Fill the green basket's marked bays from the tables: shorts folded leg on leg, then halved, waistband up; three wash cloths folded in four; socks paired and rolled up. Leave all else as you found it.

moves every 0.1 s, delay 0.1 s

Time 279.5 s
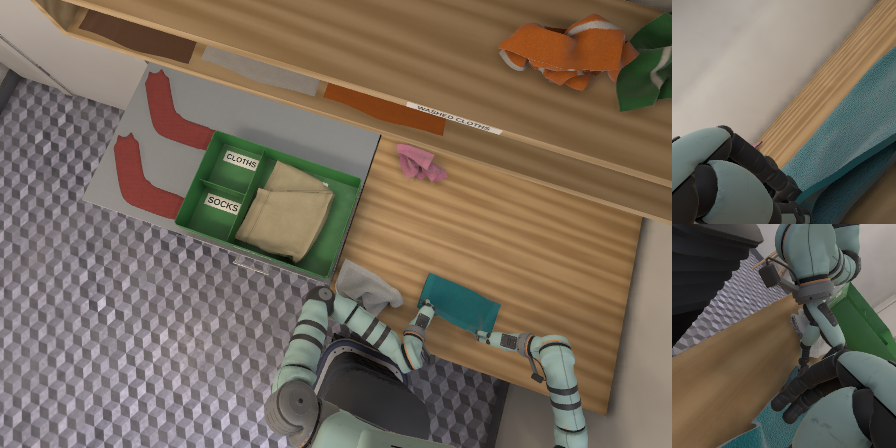C577 R608804230490599504405489530033t513516605i518562605m503562605e644777153 L567816254519591537458542419000t513469606i517457605m504459607e484785257

R501514500504507512500
R501513500504507510500
R501513500504506508500
R499513499502503505500
R499512500
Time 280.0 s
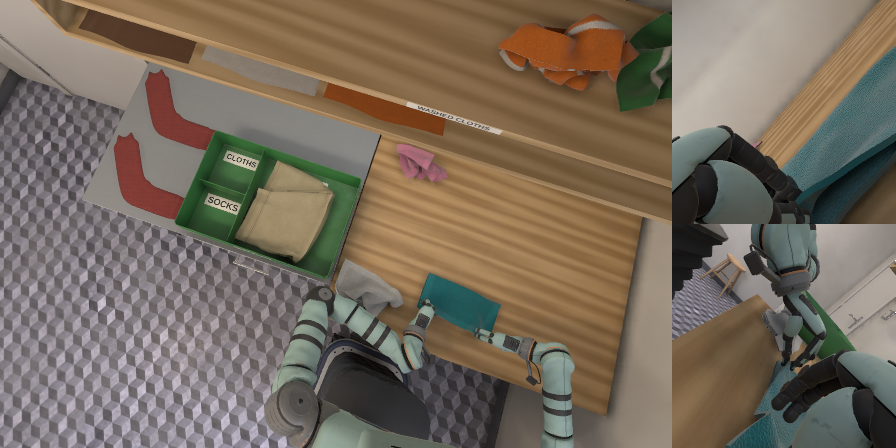C577 R609811230472595513414469540034t513516605i518563605m503563605e638788146 L567816254519591537458542419000t513469606i517457605m504459607e484784257

R498511500
R498509500
R498505500
hold
hold
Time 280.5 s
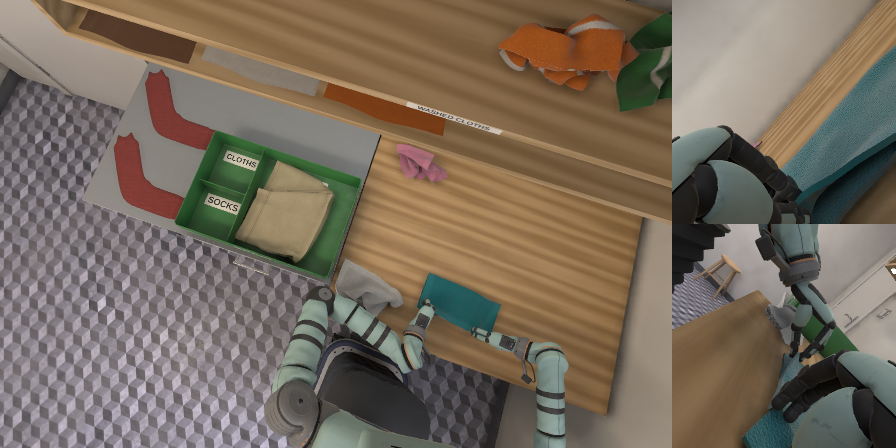C577 R608818231469594514415466541034t513516605i518563605m503563605e636791146 L567816254519591537458542419000t513469606i517457605m504459607e484784257

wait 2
Rt500504500i500498500m500498500
Rt500507500i500495500m500495500
hold
Rt500505500i500495500m500495500
Rt500505500i500495500m500495500
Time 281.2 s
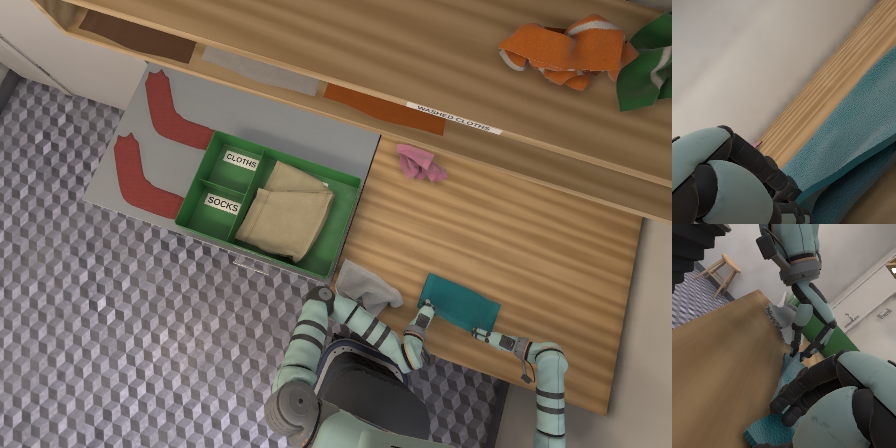C577 R608818231469594514415466541024t513522605i518558605m503558605e636791146 L567816254519591537458542419000t513469606i517457605m504459607e484784257

Ri500495500m500495500
Rt500505500i500495500m500495500
Rt500505500i500495500m500495500
Rt500505500i500495500m500495500
Rt500505500i500495500m500495500
